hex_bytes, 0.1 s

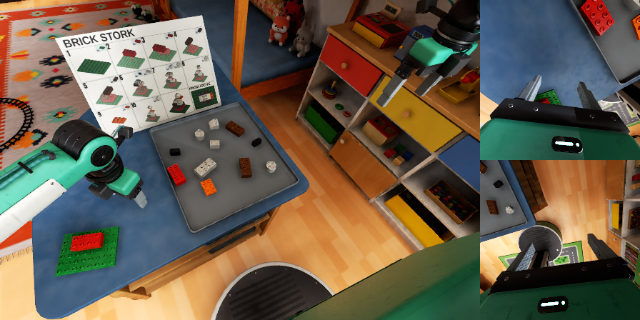R 393 301 400, 0 100 0, 93 0 38, 110. L -241 528 234, 0 100 0, 93 0 -38, 76. Base. Camera 607, 6 83 56, 100 -8 0

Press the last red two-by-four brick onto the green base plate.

8008008008008008000008D283580F7FC7FC8EF501800800800
